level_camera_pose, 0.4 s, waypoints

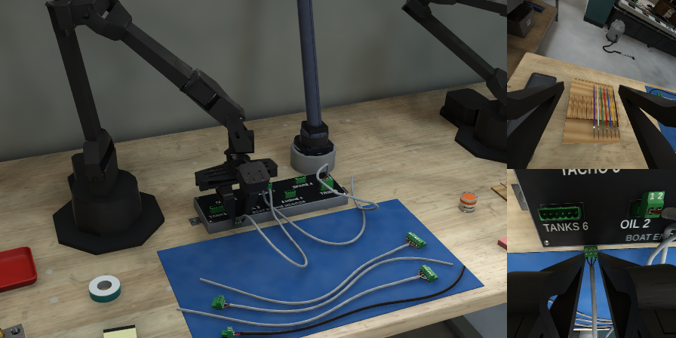R -20 750 1054, 5 99 -13, 93 1 37, 15. L 697 592 1227, 10 55 -83, -90 -31 -32, 66. Camera 785, 1 52 85, 100 -1 0
R495687514505599487593501537015 L674648557510555417410469468066

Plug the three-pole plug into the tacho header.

R494687515500600498593501538004 L674648557510555417410469469066
